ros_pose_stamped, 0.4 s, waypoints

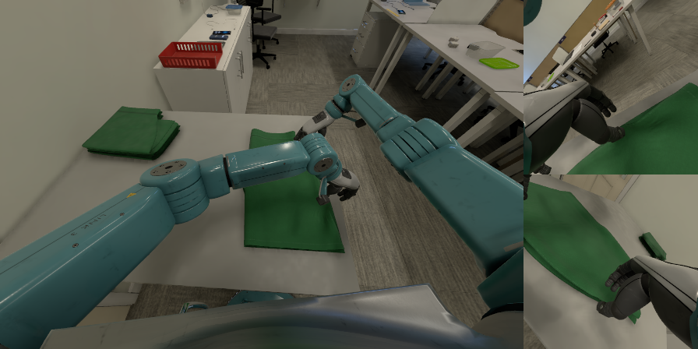R 612 -229 50, 0 0 -100, -7 100 0, 33, tips 15 23 124, 21 71 125, 4 71 125. L 390 -252 51, 0 0 -100, -6 100 0, 33, tips 15 -23 124, 21 -71 125, 4 -71 125. Base. Head -6 54. Camera 161 -7 521, 58 -6 -81, -10 -100 0
right_pose: {position: {x: 0.6117, y: -0.2285, z: 0.0497}, orientation: {x: 0.037, y: -0.999, z: 0.000, w: 0.000}}
right_gripper: {position: 0.0330}
right_thumb: {thumb_x: 0.0150, thumb_y: 0.0228, thumb_z: 0.1240}
right_index: {index_x: 0.0212, index_y: 0.0707, index_z: 0.1249}
right_middle: {middle_x: 0.0044, middle_y: 0.0708, middle_z: 0.1251}
left_pose: {position: {x: 0.3901, y: -0.2524, z: 0.0506}, orientation: {x: 0.029, y: -1.000, z: 0.000, w: 0.002}}
left_gripper: {position: 0.0330}
left_thumb: {thumb_x: 0.0151, thumb_y: -0.0229, thumb_z: 0.1245}
left_index: {index_x: 0.0214, index_y: -0.0708, index_z: 0.1254}
left_middle: {middle_x: 0.0042, middle_y: -0.0710, middle_z: 0.1250}
base: {forward: 0.0000, left: 0.0000, turn_left: 0.000}
head: {pan: -0.100, tilt: 0.948}

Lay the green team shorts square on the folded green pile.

right_pose: {position: {x: 0.6071, y: -0.2306, z: 0.0566}, orientation: {x: -0.003, y: -1.000, z: 0.000, w: 0.000}}
right_gripper: {position: 0.0372}
right_thumb: {thumb_x: 0.0149, thumb_y: 0.0207, thumb_z: 0.1240}
right_index: {index_x: 0.0212, index_y: 0.0729, index_z: 0.1249}
right_middle: {middle_x: 0.0044, middle_y: 0.0730, middle_z: 0.1251}
left_pose: {position: {x: 0.3940, y: -0.2365, z: 0.0563}, orientation: {x: 0.060, y: -0.998, z: 0.001, w: 0.002}}
left_gripper: {position: 0.0374}
left_thumb: {thumb_x: 0.0151, thumb_y: -0.0208, thumb_z: 0.1245}
left_index: {index_x: 0.0214, index_y: -0.0730, index_z: 0.1255}
left_middle: {middle_x: 0.0042, middle_y: -0.0732, middle_z: 0.1250}
base: {forward: 0.0000, left: -0.0001, turn_left: 0.000}
